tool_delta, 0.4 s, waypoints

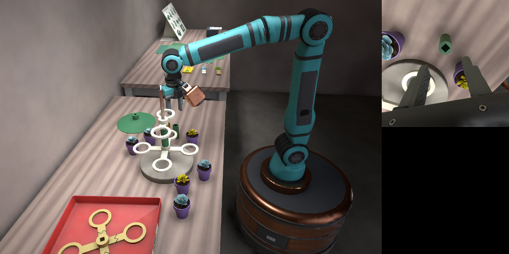R -79 592 1019, 0 100 0, 81 0 58, 47. Base. Camera 747, -1 56 83, 100 1 0

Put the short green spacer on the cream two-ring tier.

R503501587500500499500 B500500500
